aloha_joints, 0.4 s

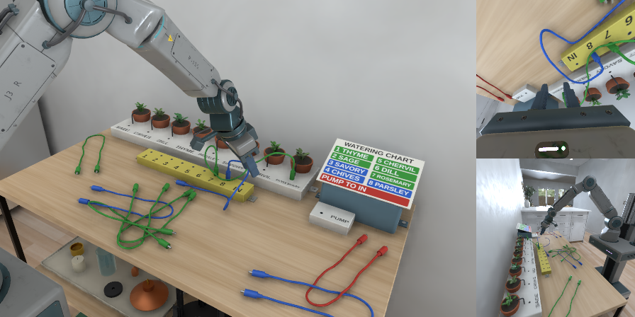R joints 26 38 9 97 -28 23 37, 647 -223 125, 36 -22 -91, 54 84 1, 31. Torso joints 427. Base. Camera -76 -588 625, 75 42 -51, 50 -86 4
[0.451, 0.658, 0.164, 1.701, -0.488, 0.399, 0.648, 0.28, 0.427, 0.000, 0.000, 0.000]

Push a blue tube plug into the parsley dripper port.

[0.468, 0.723, 0.250, 1.549, -0.196, 0.887, 0.782, 0.37, 0.428, 0.000, 0.000, 0.000]
